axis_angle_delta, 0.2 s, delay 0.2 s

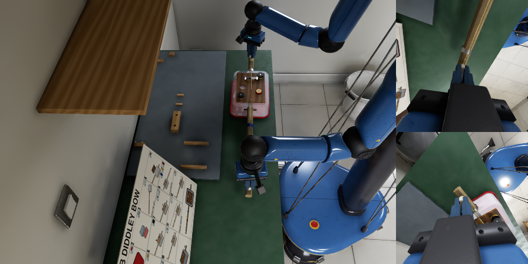R 422 -376 99, -1 1 -100, -88 48 1, 7. L 441 280 97, 1 -1 -100, -99 -12 -1, 7. Base. Camera 493 830 1142, 11 -59 -80, -99 -8 -8

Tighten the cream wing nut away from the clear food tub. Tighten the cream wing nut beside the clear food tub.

right position: 0.1 -0.2 -0.1; rotation: 0.00 0.00 -1.00 8.5; gripper: 0.0
left position: 0.1 0.2 -0.1; rotation: 0.00 0.00 -1.00 9.0; gripper: 0.0
base: 0.0 0.0 0.0
